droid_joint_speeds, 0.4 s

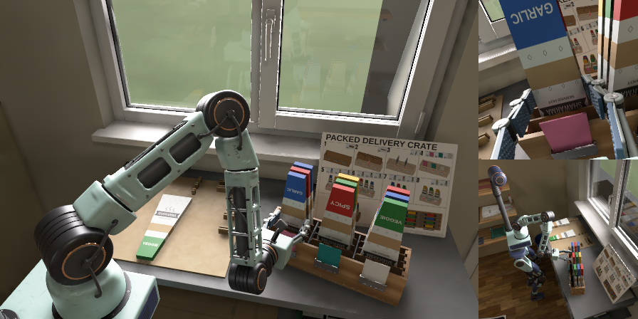R joints 38 60 -29 131 140 98 15, 414 -365 148, 94 -26 -23, -27 -96 0, 75. Torso joints 383. Base. Camera -342 -384 846, 82 18 -55, 21 -98 -1

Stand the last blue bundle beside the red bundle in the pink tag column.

[0.00, 0.00, 0.01, 0.00, 0.00, 0.00, 0.00, 0.30, 0.000, 0.000, 0.000, 0.000]
